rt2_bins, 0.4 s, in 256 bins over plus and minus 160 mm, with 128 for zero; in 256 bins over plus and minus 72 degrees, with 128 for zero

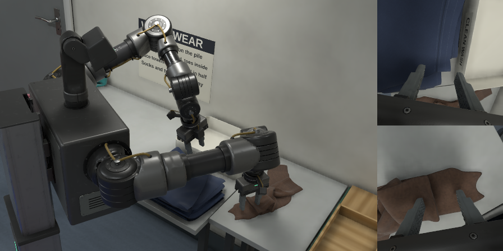R 592 -154 781, 4 0 -100, -100 4 -4, 54. L 490 71 911, 25 6 -97, 93 25 26, 51. Base. Camera -219 -1044 1847, 44 72 -54, 87 -49 5

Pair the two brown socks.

0 128 128 118 128 126 128 130 128 128 128 128 128 128 138 128 128 128
